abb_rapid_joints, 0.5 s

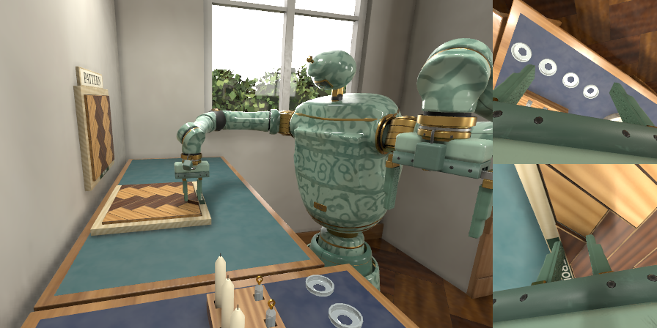R joints 106 39 -98 90 -119 100 -51, 572 -216 49, -1 0 -100, 94 -34 0, 33. L joints 120 73 -86 94 152 -142 78, 482 456 213, -1 0 -100, 0 100 0, 110. Torso joints 211. Base. Camera 949 612 378, -57 -79 -23, -81 58 3
T_ROB_R: MoveAbsJ [106.1,39.2,-98.4,89.5,-119.0,99.9,-50.9], vmax, fine, tool0;
T_ROB_R: g_MoveTo 33.3;
T_ROB_L: MoveAbsJ [120.2,72.8,-85.6,93.8,152.0,-142.1,78.1], vmax, fine, tool0;
T_ROB_L: g_MoveTo 110.0;
Set_torso [211.1];
Set_base [0.0,0.0,0.0];

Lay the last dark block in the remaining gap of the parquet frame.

T_ROB_R: MoveAbsJ [105.4,39.3,-98.5,89.7,-119.4,99.1,-50.5], vmax, fine, tool0;
T_ROB_R: g_MoveTo 23.4;
Set_base [-0.1,0.2,0.0];
